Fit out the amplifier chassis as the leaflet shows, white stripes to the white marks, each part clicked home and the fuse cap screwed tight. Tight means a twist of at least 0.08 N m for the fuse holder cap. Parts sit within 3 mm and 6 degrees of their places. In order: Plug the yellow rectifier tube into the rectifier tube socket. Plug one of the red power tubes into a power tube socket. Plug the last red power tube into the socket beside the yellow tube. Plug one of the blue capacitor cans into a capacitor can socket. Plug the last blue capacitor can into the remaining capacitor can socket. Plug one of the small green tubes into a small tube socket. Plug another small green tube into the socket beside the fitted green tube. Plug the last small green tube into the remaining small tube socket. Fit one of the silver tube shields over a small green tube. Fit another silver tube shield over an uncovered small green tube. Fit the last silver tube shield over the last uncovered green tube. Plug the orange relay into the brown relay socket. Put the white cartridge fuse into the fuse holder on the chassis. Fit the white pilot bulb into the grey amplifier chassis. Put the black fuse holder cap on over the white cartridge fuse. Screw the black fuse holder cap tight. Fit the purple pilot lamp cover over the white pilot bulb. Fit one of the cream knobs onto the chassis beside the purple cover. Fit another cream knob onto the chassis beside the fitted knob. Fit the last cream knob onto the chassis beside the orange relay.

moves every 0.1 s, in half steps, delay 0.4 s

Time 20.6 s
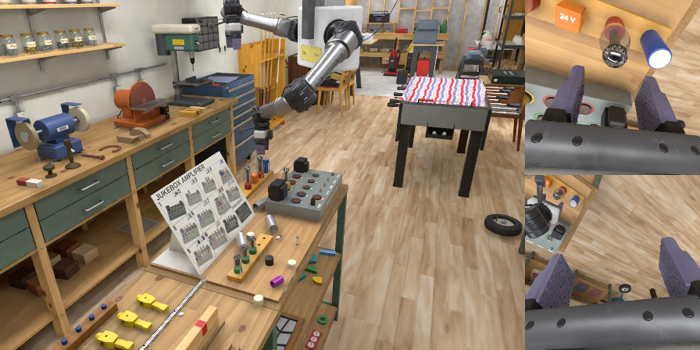C525 R461551733500600500463500593094e457517814 L494664677500600500528500596057e531584613

L479528507
L486538504
L494546501
L498548501
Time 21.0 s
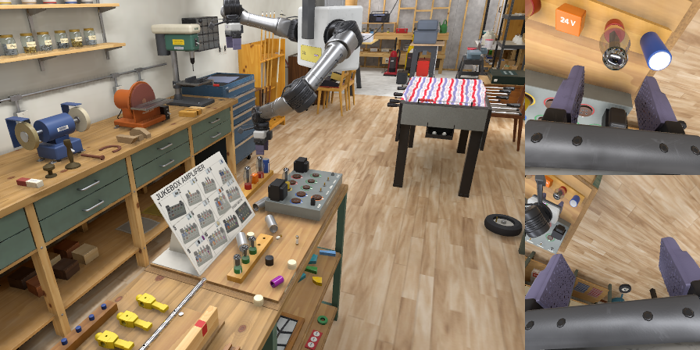C525 R461551733500600500463500593094e457517814 L492665678500600500528500596057e530585615

L500550500
L500550500
L500544500e499518518
L500534500
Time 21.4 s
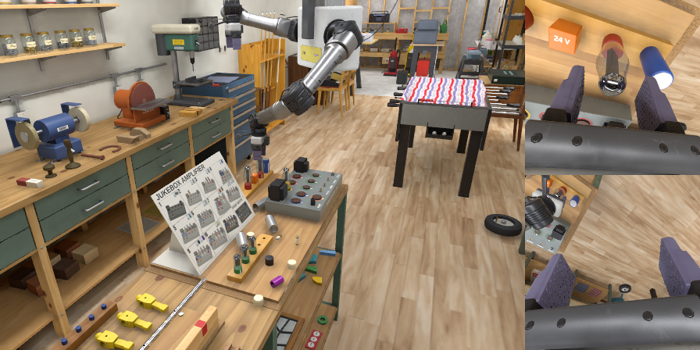C525 R461551733500600500463500593094e457517814 L490673678500600500528500596057e530588618

L500518500
hold
hold
L499498498500500500460
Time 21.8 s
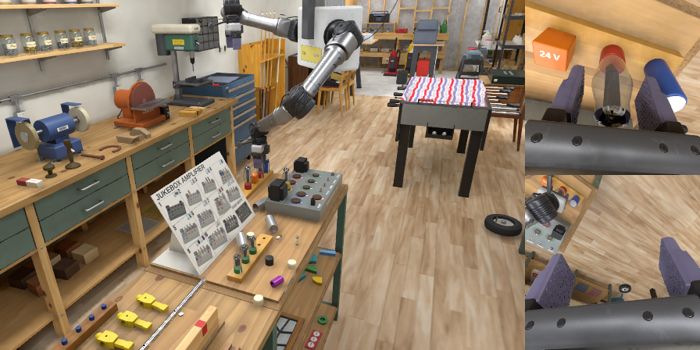C525 R461551733500600500463500593094e457517814 L490683678500600500528500596057e531593622

L500500500500500500460
L500500500500500500460
hold
L500500500500500500460
L500500500500500500460
L500500500500500500490
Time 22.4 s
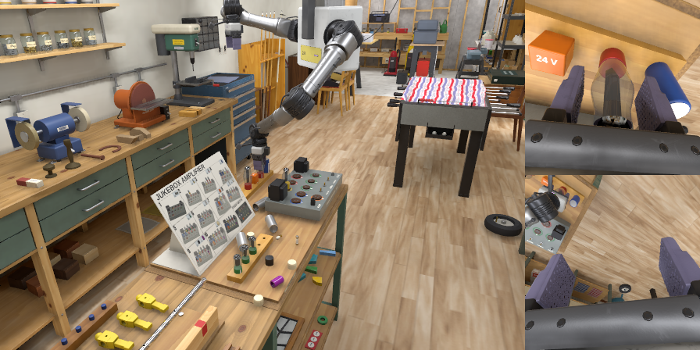C525 R461551733500600500463500593094e457517814 L490684678500600500528500596057e531594623

L500500500500500500490
L500500500500500500490
hold
hold
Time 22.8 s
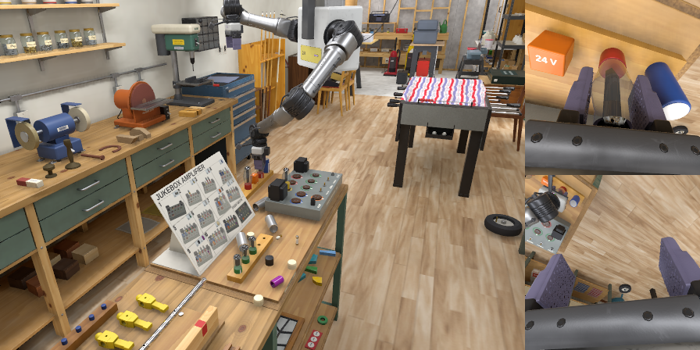C525 R461551733500600500463500593094e457517814 L490684678500600500528500596041e531594623

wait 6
L500484500
L502468499500498500500
L513450490500488500500
L535442480500478500500
L571440462500466500500e554474430
L601448446500458500500e580474419
L620456436500454500500e604476414
